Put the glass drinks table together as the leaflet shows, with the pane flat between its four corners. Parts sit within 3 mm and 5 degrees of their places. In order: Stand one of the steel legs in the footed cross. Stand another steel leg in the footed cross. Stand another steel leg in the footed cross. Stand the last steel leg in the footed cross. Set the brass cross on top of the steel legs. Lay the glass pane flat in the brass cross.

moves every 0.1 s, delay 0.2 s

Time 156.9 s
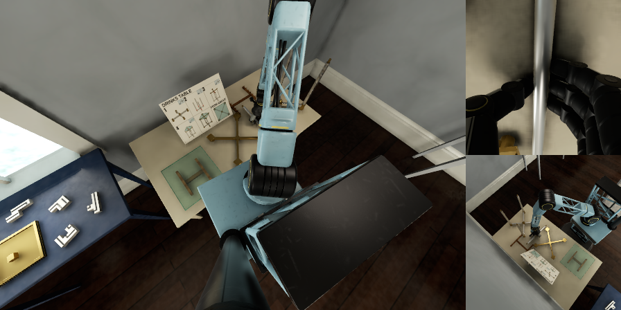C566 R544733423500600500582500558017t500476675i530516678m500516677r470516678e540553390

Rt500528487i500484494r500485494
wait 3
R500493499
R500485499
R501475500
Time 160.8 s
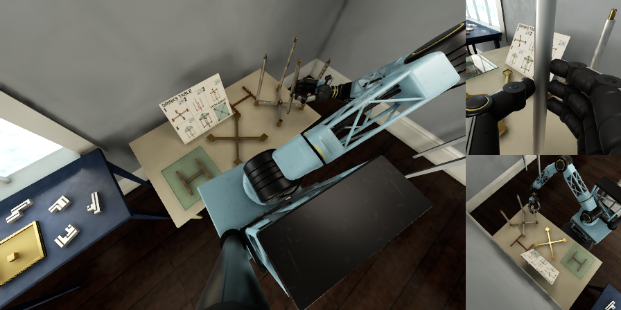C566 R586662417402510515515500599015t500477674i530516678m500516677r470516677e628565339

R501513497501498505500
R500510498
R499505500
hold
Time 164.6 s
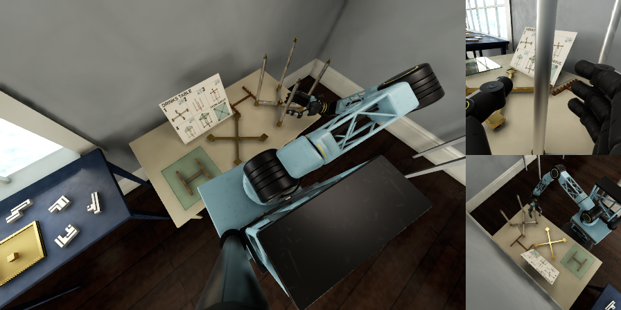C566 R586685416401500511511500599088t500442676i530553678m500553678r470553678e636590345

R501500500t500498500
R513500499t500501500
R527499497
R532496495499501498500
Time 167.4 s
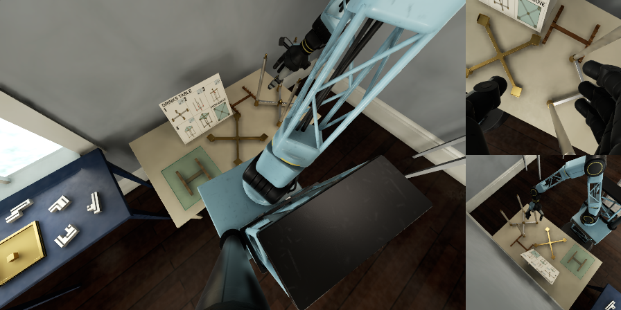C566 R551638418466592518547500588100t500437676i530560678m500560678r470560678e551503317

R469518495493507489500
R472528489495506491500
R474538483496505494500
R475543479497505495500
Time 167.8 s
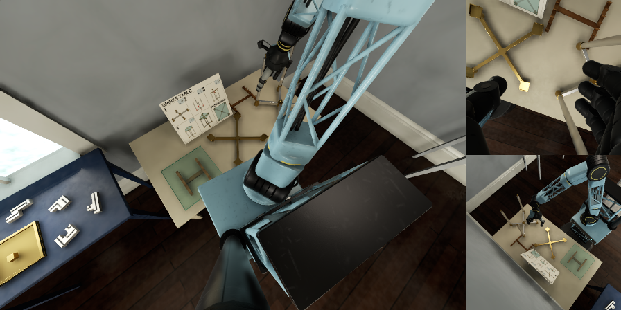C566 R538645416483598511556500583100t500437676i530560678m500560678r470560678e543502320

R476547477497505496500
R476547477497504496500
R476547477497504496500
R476547477497505497500
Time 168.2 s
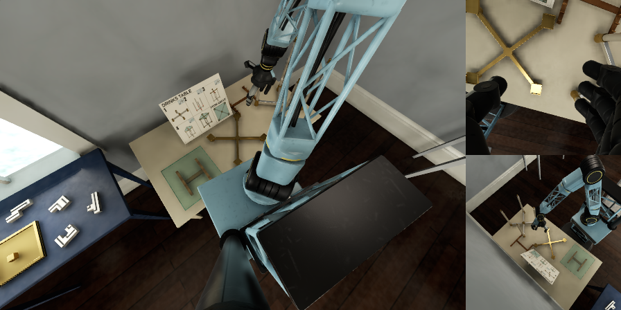C566 R528664407490599507561500579100t500437676i530560678m500560678r470560678e540505329

R476546477497505497500e486514535
R477545477498504496500e486516537
R477546478498504496500e484520539
R478546478497504497500e478523540
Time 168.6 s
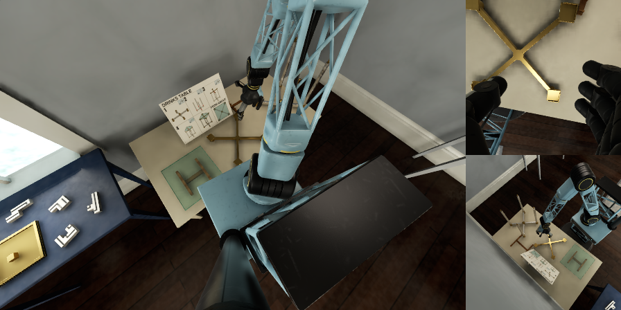C566 R519683397496600504566500575100t500437676i530560678m500560678r470560678e535511344

R481540481497504498500e473522535
R485531486498503498500e472518527
R491521492e480514518
R497514496e489510512
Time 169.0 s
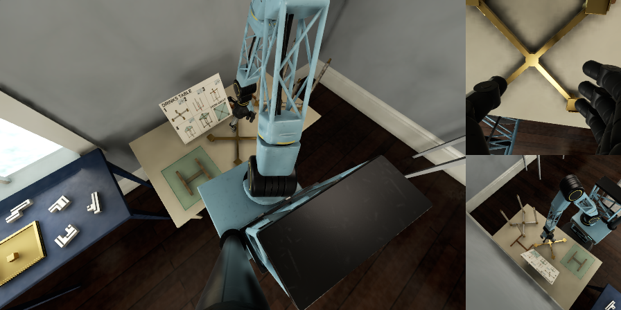C566 R511700390500600500570500571100t500437676i530560678m500560678r470560678e525520358

R500507499
hold
hold
hold
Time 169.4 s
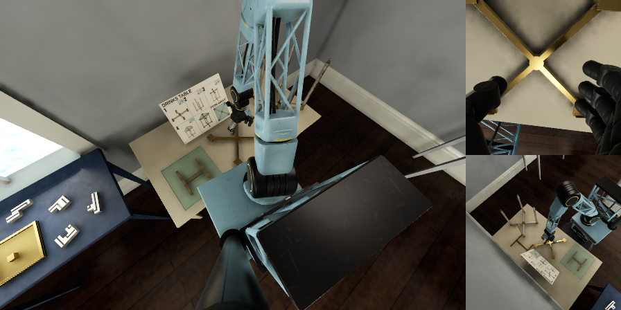C566 R510704388500600500570500571100t500437676i530560678m500560678r470560678e522522361

R500520499t500502500i500499500m500499500r500498500
R500540498t500506500i500496500m500495500r500495500
R500551497t500509500i500492500m500492500r500491500
R500546498t500511500i500489500m500489500r500489500
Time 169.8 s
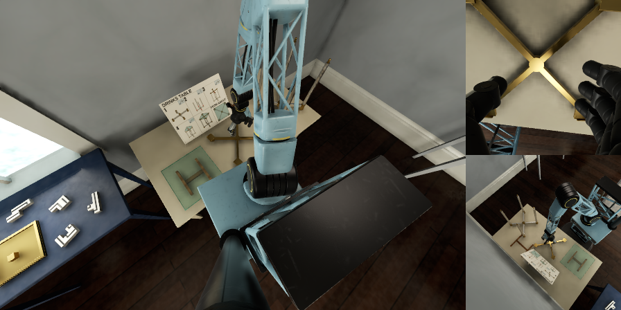C566 R510711388500600500570500571097t500439676i530559678m500559678r470559678e518528368

R500538498i500489500m500489500r500488500
R500530499t500506500i500489500m500488500r500488500
R500520500t500506500i500489500m500488500r500488500
R500512500t500508500i500488500m500488500r500488500
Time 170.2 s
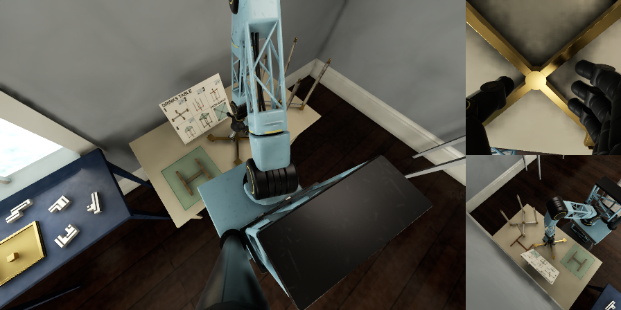C566 R510728387500600499570501571075t500448676i530547678m500547678r470546678e511543381

R500506500t500510500i500488500m500488500r500501500
Rt500512500i500500499m500488500
Rt500512500m500494500
Rt500500499m500495500
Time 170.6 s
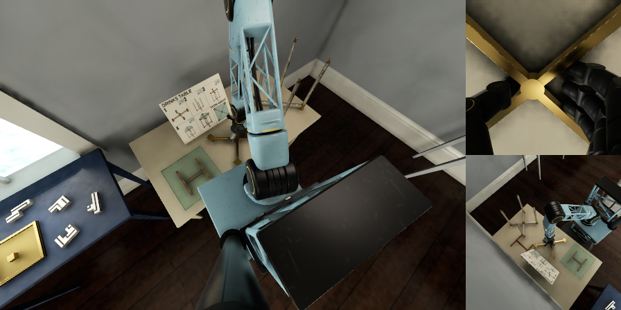C566 R510731388500600500570500571052t500457676i530537679m500532678r470542678e509546384

Rt500506499i500495500m500497499r500496500
Rt500516495i500486498m500491497r500489498
Rt500529491i500480496m500486495r500482497
Rt500531490i500481496m500487496r500482497
Rt500531489i500479495m500490497r500481496
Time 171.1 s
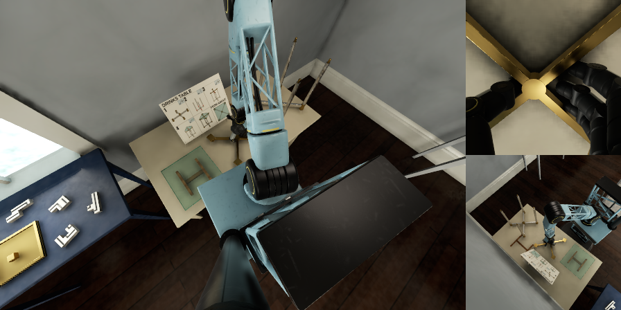C566 R510731387500600500570500571039t500462676i530538678m500524677r470541678e508546384

Rt500530490r500480496
Ri500478495
Rr500479496
hold
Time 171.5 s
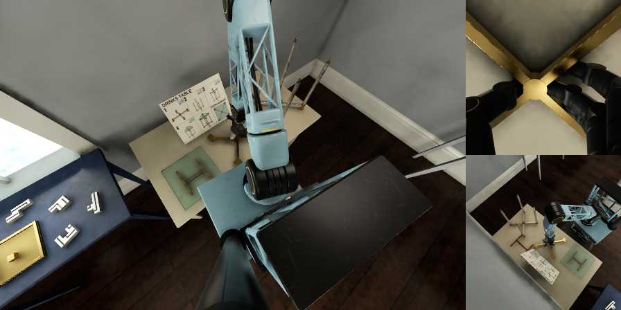C566 R510731387500600500570500571027t500464675i530538678m500514674r470542678e508546383

hold
R501499500
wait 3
R500491500
R500482500
R501472501500499500500
R502463503500498500500
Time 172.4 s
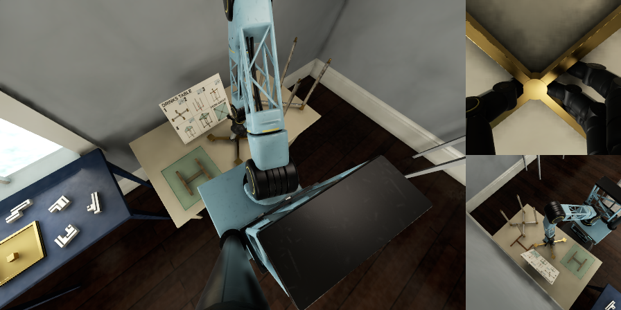C566 R510729387500600500570500571027t500464675i530538678m500514674r470542678e509544381

R504457506500496500500
R508453509500493501500
R512451513499491501500
R516449517499489500500
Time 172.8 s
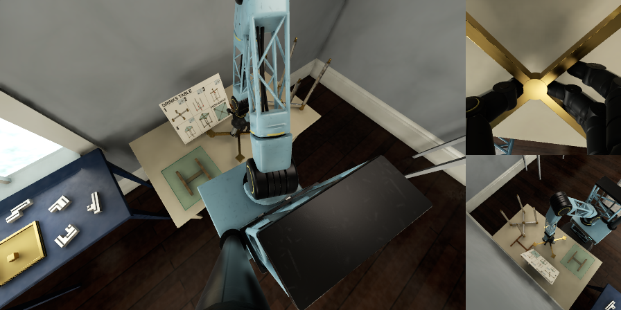C566 R512713390500600501566499575027t500464675i530538678m500514674r470542678e518529370

R517447520500487500500e536471460
R516447520500486500500e532474460
R516446521499486501500e530477461
R518446521499487501500e526480462
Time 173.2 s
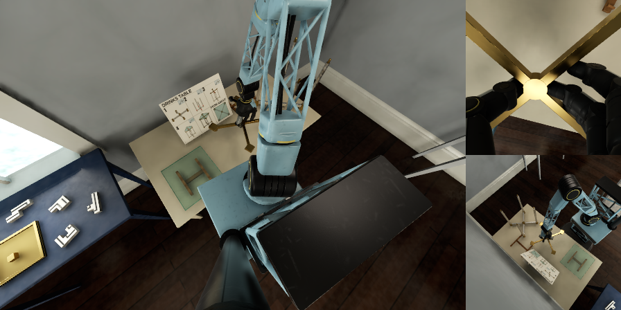C566 R518692397501600501552499586027t500464675i530538678m500514674r470542678e533516353

R518446521500487501500e521483463
R517446520500486500500e515486465
R517446520500486500500
R517446521500486500500
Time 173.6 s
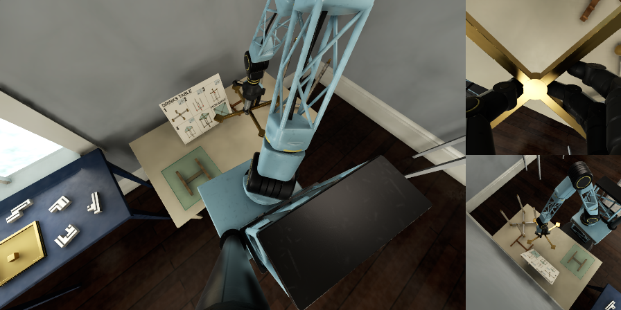C566 R526670406500600500534500594027t500464675i530538678m500514674r470542678e542509338

R517446521500487500500
R517446521499487500500
R517446520499487500500
R517446520500486500500
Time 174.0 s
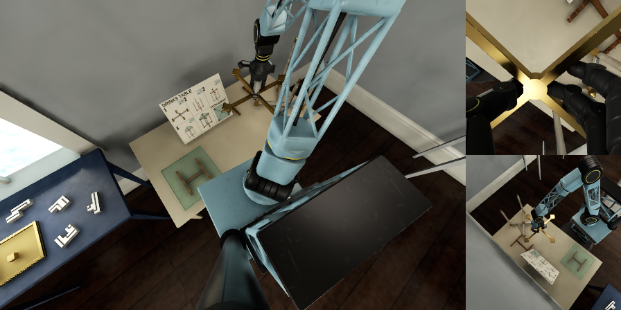C566 R533649414500600500515500599027t500464675i530538678m500514674r470542678e543504326

R517447521500486500500
R519449521500486500500
R523457524499486500500e510502502
R527465526499486500500
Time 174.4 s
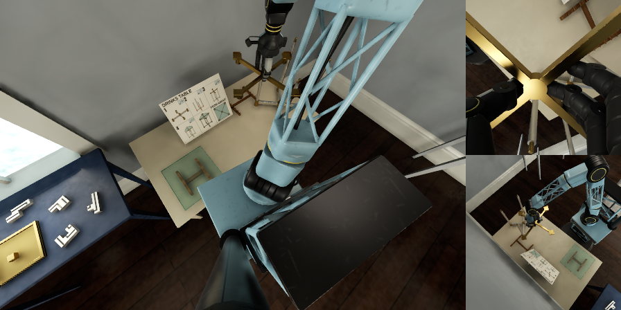C566 R540628423500600500495500600027t500464675i530538678m500514674r470542678e543502321

R534478530500486500500
R539489532500485499500
R543497534500484499500
R545501536500484500500
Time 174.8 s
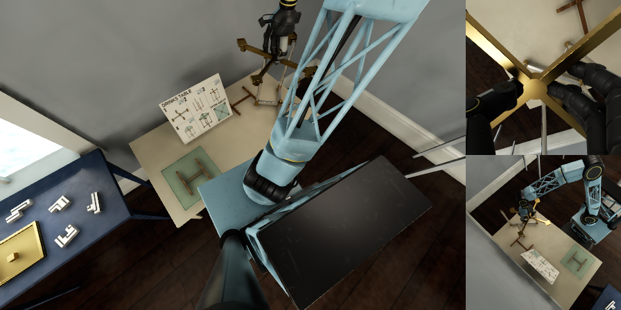C566 R553618435500600500474500597027t500464675i530538678m500514674r470542678e550505327

R546502536500484500500e532521531
R546502535500485499500
R544502534501485499500
R540504533501486500500
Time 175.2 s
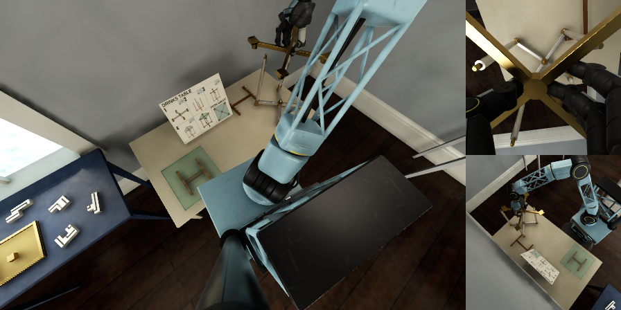C566 R572619449500600499452501588027t500464675i530538678m500514674r470542678e563514340

R531506525500489500500
R522507517500493499500
R510506508501496499500i500477495m500496499
R502503502
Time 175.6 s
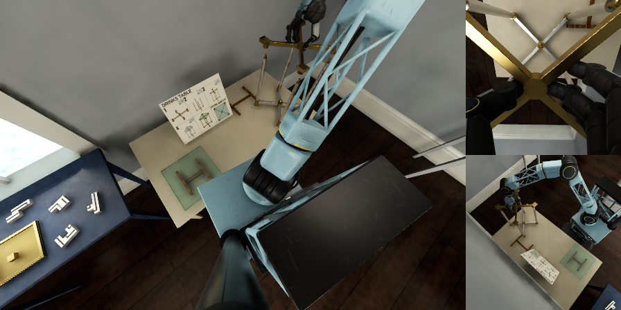C566 R585623460499600499439500579027t500464675i530538678m500514674r470542678e571523350

R499502499
hold
hold
hold
